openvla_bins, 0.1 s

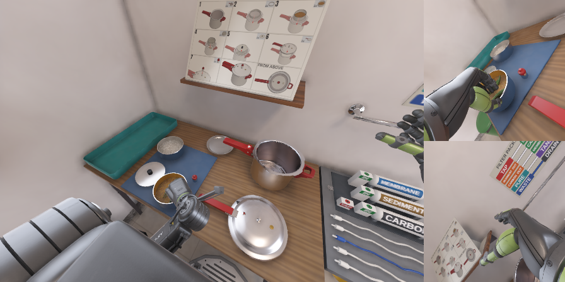R 374 -29 278, -46 -72 53, 89 -38 25, 96, tips 15 -12 123, 21 106 124, 4 106 125, -13 107 122, -28 104 102. L -120 213 580, -15 54 83, 53 75 -39, 21, tips 15 -29 125, 21 -65 125, 4 -64 125, -13 -65 122, -27 -67 110. Base. Head 26 44. Camera 645, 0 -72 -69

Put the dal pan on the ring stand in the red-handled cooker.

128 128 128 128 128 128 255 128 128 128 128 128 128 128 128 128 128 128 128 128 128 128 128 133 133 128 128 128 56 128 128 128 128 128 128 128 128 128 128 128 128 128 128 128 128 128 128 128 128
